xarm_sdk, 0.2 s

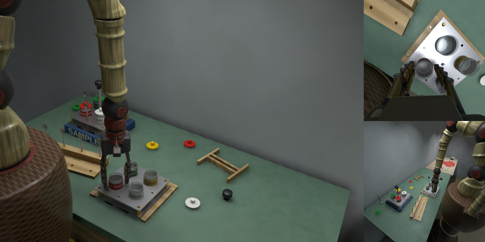R 369 -74 76, 0 0 -100, 81 -59 0, 59. Base. Camera -297 -838 896, 69 52 -50, 64 -77 8
arm.set_servo_cartesian([369.2, -73.9, 76.1, -179.9, 0.1, 53.8])
arm.set_gripper_position(380)
base.move(0.0, 0.0, 0.0)

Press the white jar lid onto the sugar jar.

arm.set_servo_cartesian([368.8, -73.6, 78.6, -180.0, 0.0, 53.8])
arm.set_gripper_position(381)
base.move(0.1, 0.1, 0.0)
